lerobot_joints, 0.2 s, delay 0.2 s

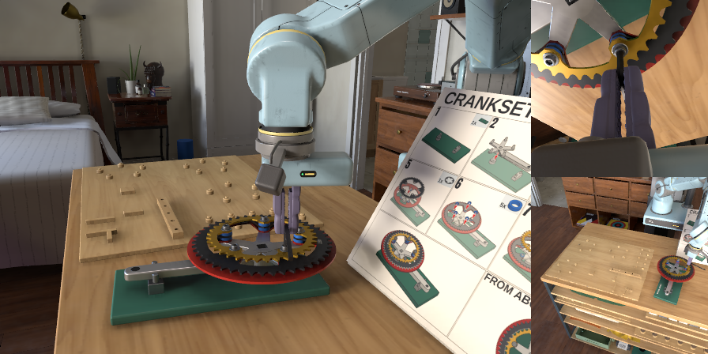R joints -46 58 -42 80 22 69 87, 615 243 943, -1 -1 -100, -94 34 1, 4. Torso joints 580. Base. Camera 822 714 1156, -34 -89 -29, -93 35 1
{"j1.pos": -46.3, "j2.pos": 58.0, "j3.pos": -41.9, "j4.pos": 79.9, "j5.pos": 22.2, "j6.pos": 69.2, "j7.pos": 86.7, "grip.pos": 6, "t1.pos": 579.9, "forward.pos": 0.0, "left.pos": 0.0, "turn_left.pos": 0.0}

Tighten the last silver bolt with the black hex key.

{"j1.pos": -50.6, "j2.pos": 62.5, "j3.pos": -52.9, "j4.pos": 80.0, "j5.pos": 30.7, "j6.pos": 75.6, "j7.pos": 121.5, "grip.pos": 0, "t1.pos": 580.0, "forward.pos": 0.0, "left.pos": 0.0, "turn_left.pos": 0.0}
